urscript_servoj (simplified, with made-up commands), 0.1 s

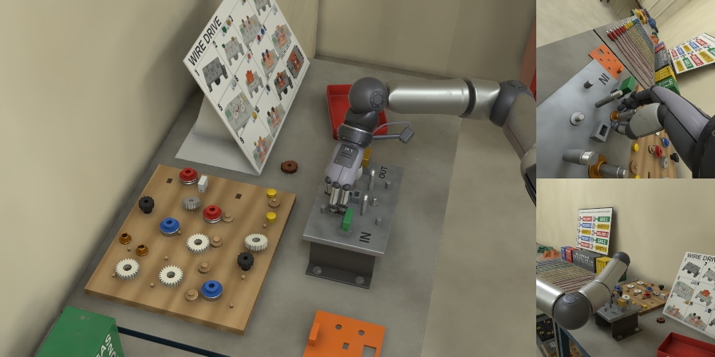R joints 143 106 47 114 -71 -75 -46, 385 -307 102, 4 2 -100, 53 85 4, 16, tips 14 25 104, 20 55 105, 5 54 105, -8 36 46. Torso joints 693. Base. Camera 612 607 1075, -7 -71 -70, -100 9 1
servoj([2.5037, 1.8434, 0.8207, 1.9944, -1.2378, -1.3034, -0.8052])
rq_move(203)
set_thumb([0.014, 0.025, 0.104])
set_index([0.020, 0.055, 0.105])
set_middle([0.005, 0.054, 0.105])
set_ring([-0.008, 0.036, 0.046])
set_torso([0.693])
set_base([0.000, 0.000, 0.0000])

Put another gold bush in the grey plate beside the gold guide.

servoj([2.5392, 1.8006, 0.8888, 1.9813, -1.1895, -1.3740, -0.7512])
rq_move(202)
set_thumb([0.013, 0.024, 0.104])
set_middle([0.005, 0.054, 0.104])
set_ring([-0.008, 0.035, 0.049])
set_base([0.000, 0.000, 0.0001])
